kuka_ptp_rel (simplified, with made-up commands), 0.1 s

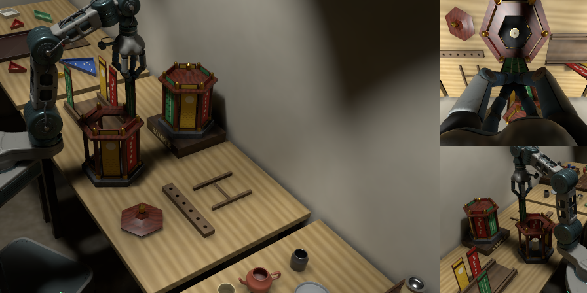R joints 53 -14 1 74 -1 105 -53, 401 -326 398, 0 -1 -100, 96 27 0, 5, tips 0 -13 156, 13 0 156, 0 12 156, -11 0 157. Torso joints 576. Base. Camera -892 -1194 1269, 74 29 -60, 42 -90 8

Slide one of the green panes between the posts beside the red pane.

PTP_REL {A1 0.39, A2 -0.60, A3 -0.75, A4 4.78, A5 0.97, A6 -3.80, A7 -0.73}
GRIP(0.0)
